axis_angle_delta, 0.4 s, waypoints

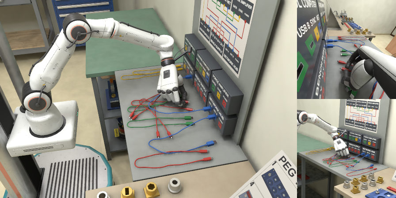R 721 -56 8, 41 -22 -88, -47 -88 0, 0, tips 25 53 154, 27 79 156, 9 62 92, -14 58 82, -31 58 74. Base. Camera 428 -953 775, 11 78 -62, 99 -16 -3

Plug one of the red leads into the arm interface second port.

position: -0.6 1.0 3.3; rotation: -0.08 0.01 1.00 9.1; thumb: 0.1 1.1 -0.5; index: 0.1 -1.0 -0.5; middle: 0.0 0.3 -0.5; ring: 0.0 0.2 -0.3; little: 0.0 0.1 -0.2
base: 0.0 0.0 0.0
